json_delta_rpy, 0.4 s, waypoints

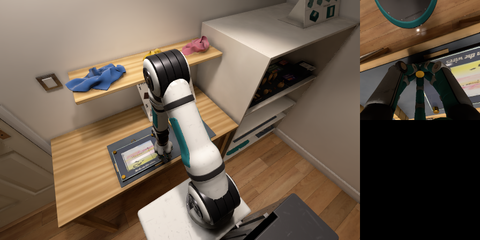R 435 -12 44, 0 0 -100, 96 28 0, 15, tips 0 -15 146, 14 -5 146, 9 12 147, -9 13 147, -15 -5 146. Base. Head -32 50. Camera 7 146 911, 54 -34 -77, -53 -85 0

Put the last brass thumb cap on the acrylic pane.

{"arm": {"position": {"x": 0.3, "y": -0.2, "z": -1.7}, "rotation": {"roll": -0.2, "pitch": 0.0, "yaw": -48.2}, "grip": 0.00, "thumb": {"thumb_x": 0.0, "thumb_y": 8.2, "thumb_z": -3.9}, "index": {"index_x": -10.0, "index_y": 5.0, "index_z": -5.9}, "middle": {"middle_x": -9.4, "middle_y": -9.0, "middle_z": -6.4}, "ring": {"ring_x": 7.6, "ring_y": -11.2, "ring_z": -6.9}, "little": {"little_x": 9.9, "little_y": 4.5, "little_z": -5.8}}, "base": {"forward": 0.0, "left": -0.1, "turn_left": 0.0}, "head": {"pan": 0.2, "tilt": 0.0}}
